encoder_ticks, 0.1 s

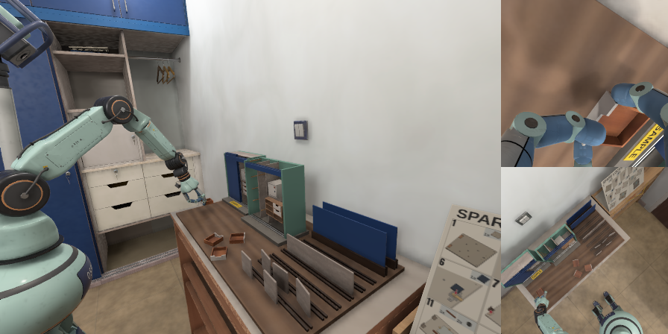R joints -29 46 91 -30 25 56, 568 270 65, 35 -1 -94, 94 -4 35, 38, tips 0 10 127, 32 16 147, -31 16 147. Torso joints 319. Base. Camera 258 -851 476, 48 85 -21, 86 -51 -8
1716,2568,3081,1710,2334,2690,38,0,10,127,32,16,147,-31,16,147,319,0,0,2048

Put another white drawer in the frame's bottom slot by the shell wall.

1771,2541,3123,1721,2311,2642,23,0,10,127,14,15,142,-14,14,142,319,0,0,2048
